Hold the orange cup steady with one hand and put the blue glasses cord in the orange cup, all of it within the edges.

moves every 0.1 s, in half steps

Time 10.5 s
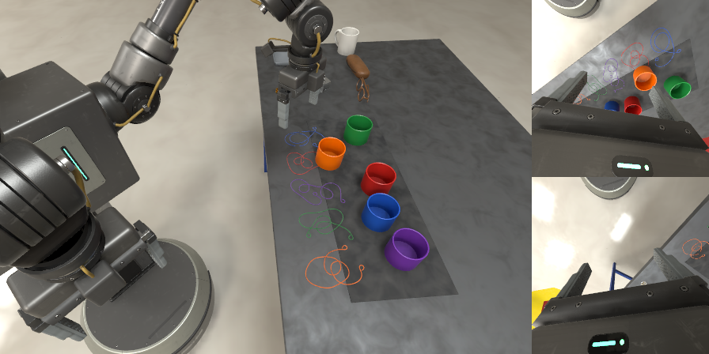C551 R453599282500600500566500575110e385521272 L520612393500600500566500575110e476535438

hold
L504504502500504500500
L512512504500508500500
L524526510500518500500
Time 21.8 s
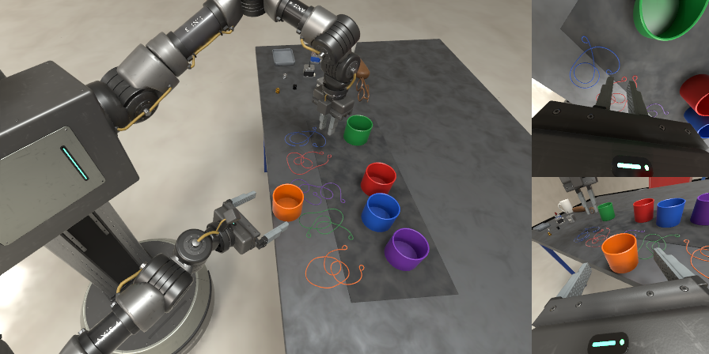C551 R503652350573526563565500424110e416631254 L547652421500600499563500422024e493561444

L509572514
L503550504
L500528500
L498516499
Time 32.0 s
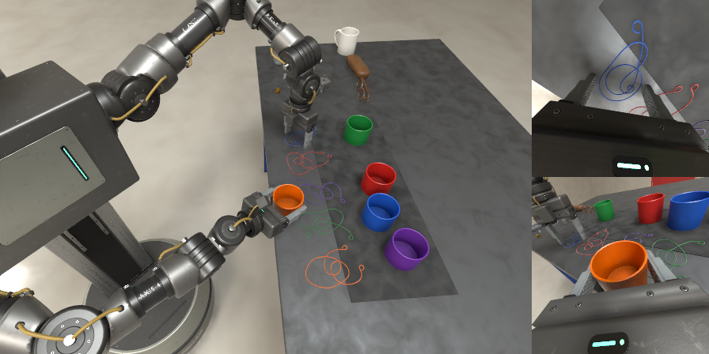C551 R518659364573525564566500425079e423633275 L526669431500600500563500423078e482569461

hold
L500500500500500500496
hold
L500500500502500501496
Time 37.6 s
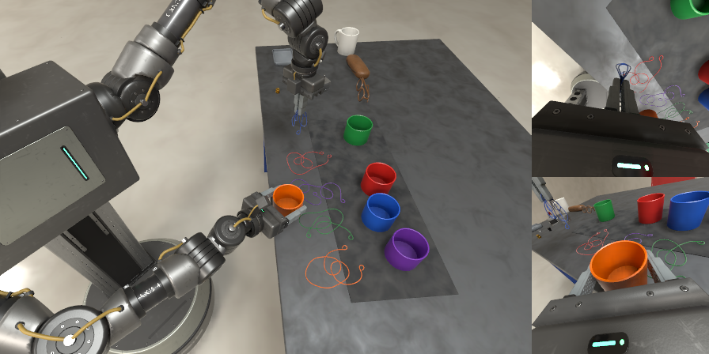C551 R518659364573525564566500425079e423633275 L525636424500600500566500425004e475549456

hold
hold
hold
hold
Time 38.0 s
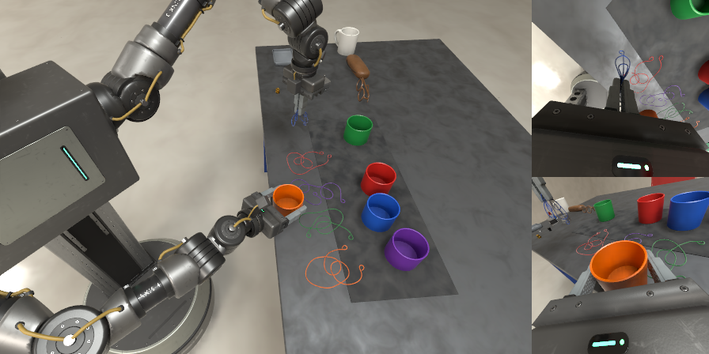C551 R518659364573525564566500425079e423633275 L525636424500600500566500425004e475549456

hold
hold
hold
hold
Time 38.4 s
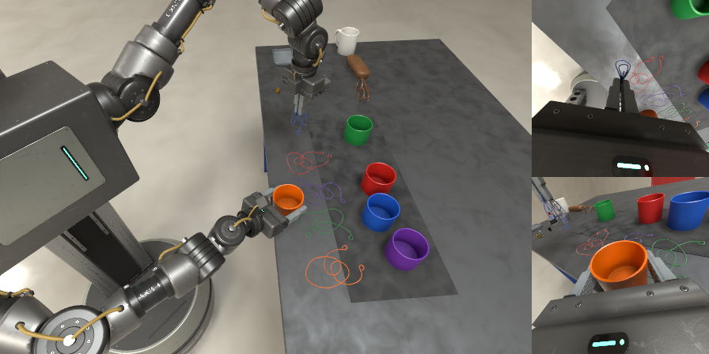C551 R518659364573525564566500425079e423633275 L525636424500600500566500425004e475549456

hold
hold
hold
hold
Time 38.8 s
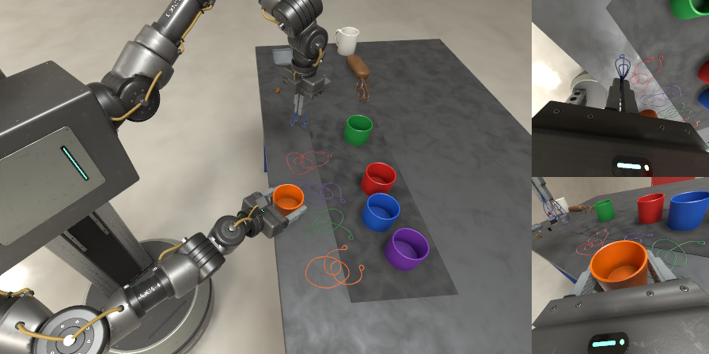C551 R518659364573525564566500425079e423633275 L525636424500600500566500425004e475549456

hold
hold
hold
hold
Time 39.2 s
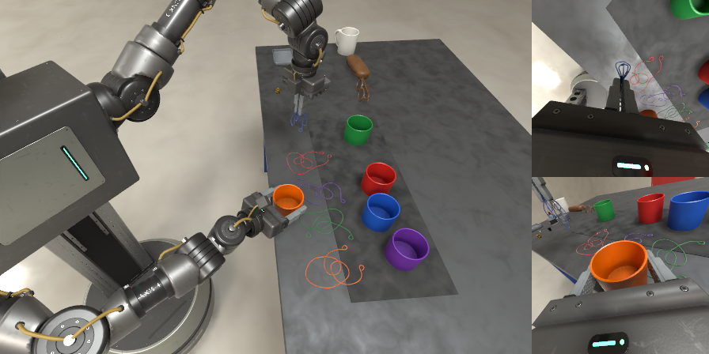C551 R518659364573525564566500425079e423633275 L525636424500600500566500425004e475549456

hold
hold
hold
hold
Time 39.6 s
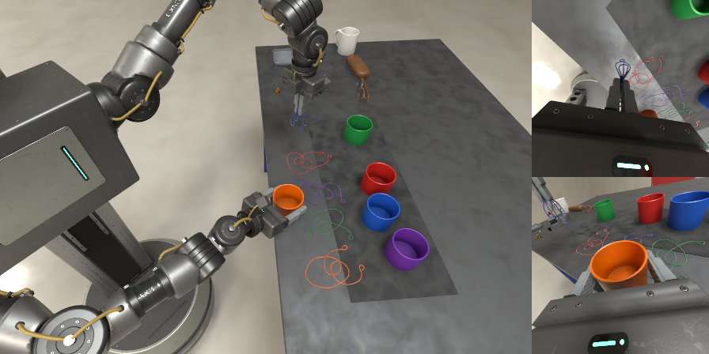C551 R518659364573525564566500425079e423633275 L525636424500600500566500425004e475549456

hold
hold
hold
hold
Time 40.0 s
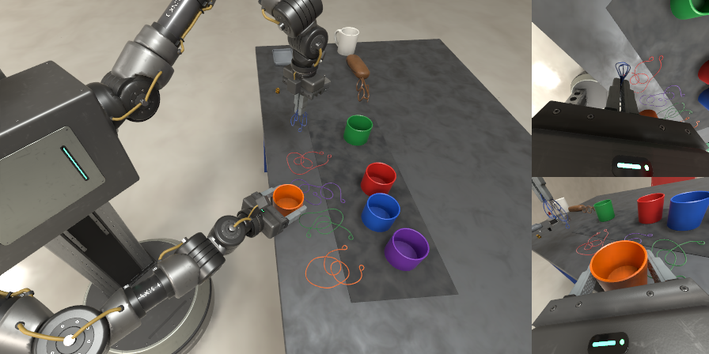C551 R518659364573525564566500425079e423633275 L525636424500600500566500425004e475549456

hold
hold
hold
hold
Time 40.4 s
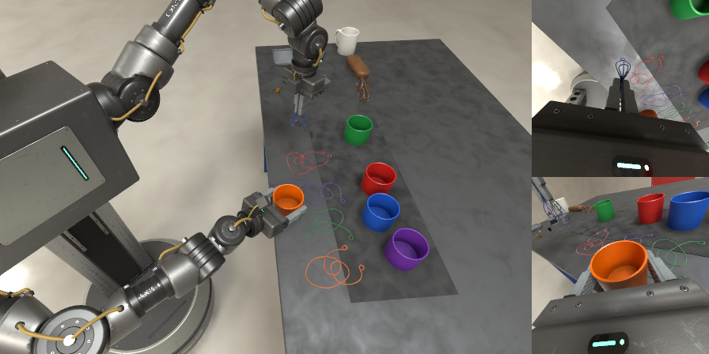C551 R518659364573525564566500425079e423633275 L525636424500600500566500425004e475549456

hold
hold
hold
hold
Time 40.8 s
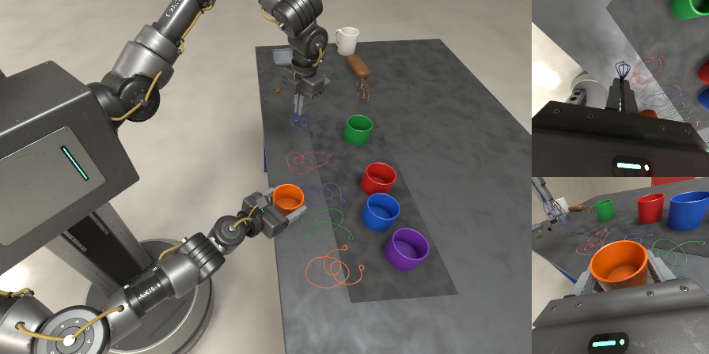C551 R518659364573525564566500425079e423633275 L525636424500600500566500425004e475549456

hold
hold
hold
hold
hold
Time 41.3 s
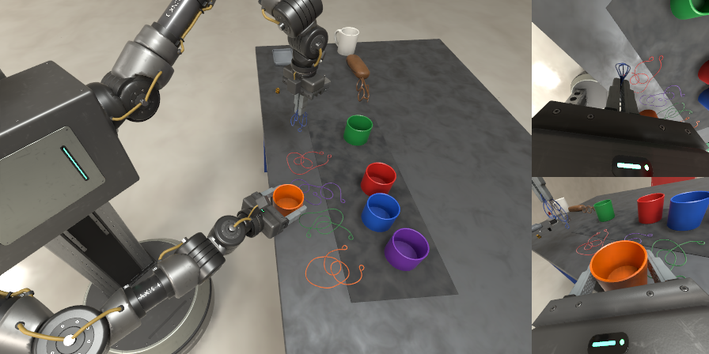C551 R518659364573525564566500425079e423633275 L525636424500600500566500425004e475549456

L497496489
L493492474
L489484449
L486476425
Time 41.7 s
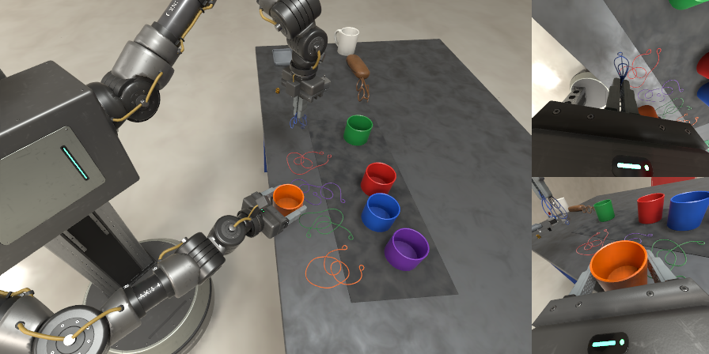C551 R518659364573525564566500425079e423633275 L524634417500600501566500425004e476548454

L484472406
L481470395
L478468391
L478468391498500499500
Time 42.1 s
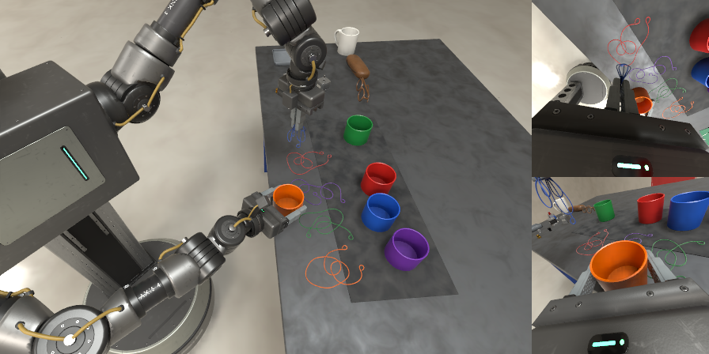C551 R518659364573525564566500425079e423633275 L520628397500600501566501425004e480541443

L479474394
L480480397
L484488403
L485494408e520488436
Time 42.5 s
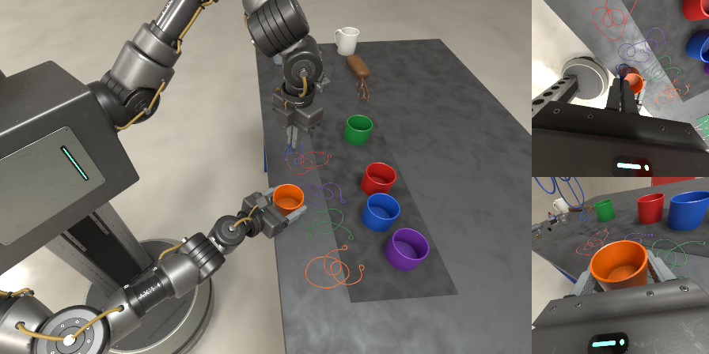C551 R518659364573525564566500425079e423633275 L517624377501600501566500424004e483535429

L484502410e533506443
L483510416e541518449
L489530435e540524455
L492552455e537528465
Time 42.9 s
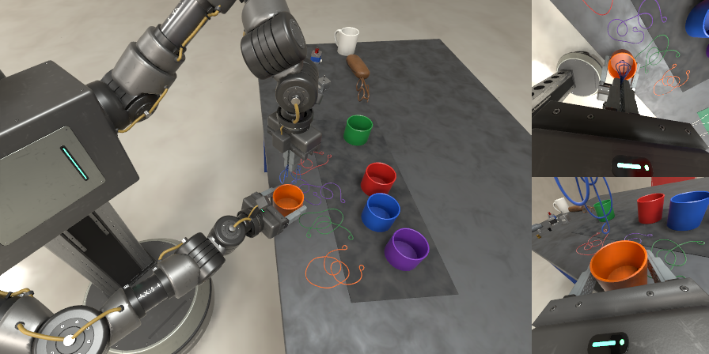C551 R518659364573525564566500425079e423633275 L514628362500600501566500425004e490537417

L496570478
L499576493
L502578501
L499578502
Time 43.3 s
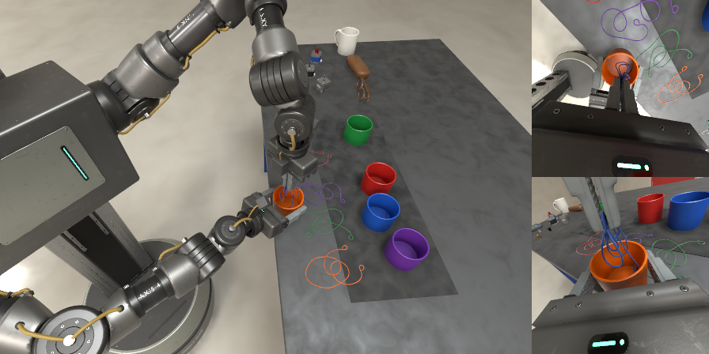C551 R518659364573525564566500425079e423633275 L514644360500600501566500425004e497544413

L499570502
L501560503
L503552504
L503548504
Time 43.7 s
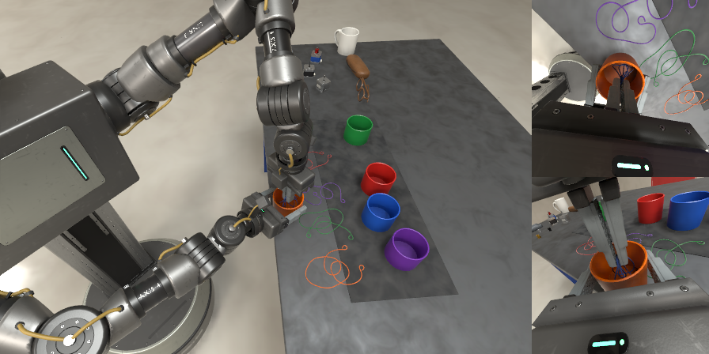C551 R518659364573525564566500425079e423633275 L515656360500600500566500425004e502551411

L503542504
L501532503
L502518501
hold
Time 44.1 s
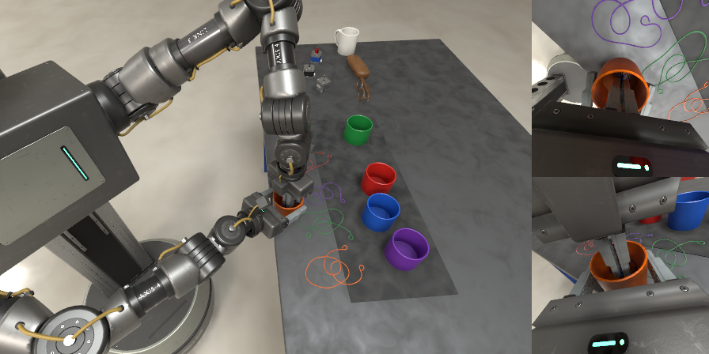C551 R518659364573525564566500425079e423633275 L515662361500600500566500425004e505555410

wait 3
L500498500500500500518
hold
hold
L498500499
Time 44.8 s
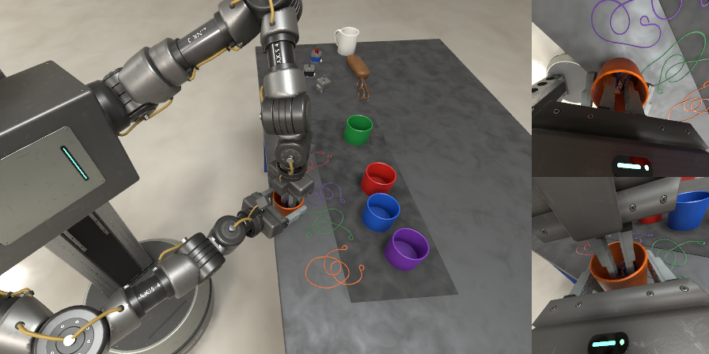C551 R518659364573525564566500425079e423633275 L515661361500600500566500425022e505555410

L498498499
L500486500
L500470500
L500450500
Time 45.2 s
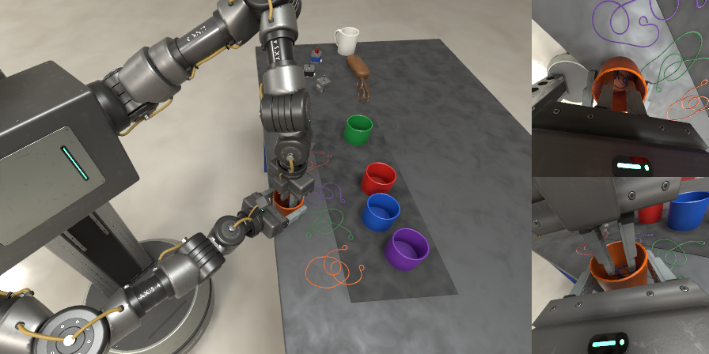C551 R518659364573525564566500425079e423633275 L515659361500600500566500425022e504553411

L498440499
L498444499
L500458500500500500540
L500476500500500500540
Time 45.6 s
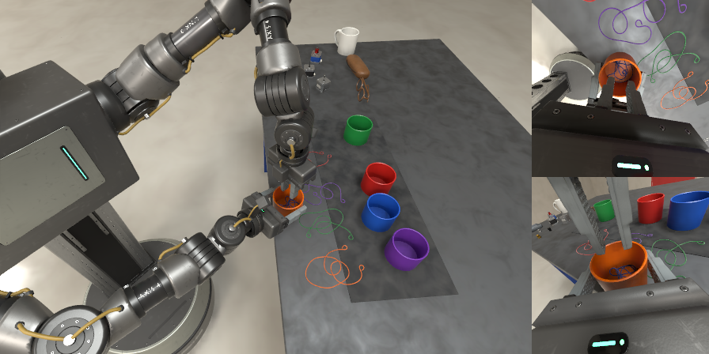C551 R518659364573525564566500425079e423633275 L515648361501600500566500425022e500547413

L500492500500500500540
L500500500500500500540
L500500500500500500540
L500500500500500500540
